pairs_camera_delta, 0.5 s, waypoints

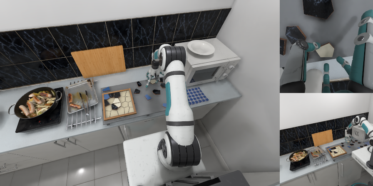R 126 -128 1079, 0 59 81, -62 -64 46, 65, tips 0 -40 146, 113 -37 129, 24 33 147, -24 33 147, -111 -36 131. Base. Camera 898, 0 -59 -81

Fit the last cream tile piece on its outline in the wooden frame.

position x=+0 y=+11 z=+15 rotation rx=+0.1 ry=+0.0 rz=+0.0 grip=-33 thumb thumb_x=+0 thumb_y=+17 thumb_z=+0 index index_x=+0 index_y=+0 index_z=+0 middle middle_x=-9 middle_y=-12 middle_z=+0 ring ring_x=+9 ring_y=-13 ring_z=+0 little little_x=-2 little_y=+0 little_z=-2 | base forward=+0 left=+0 turn_left=+0.0
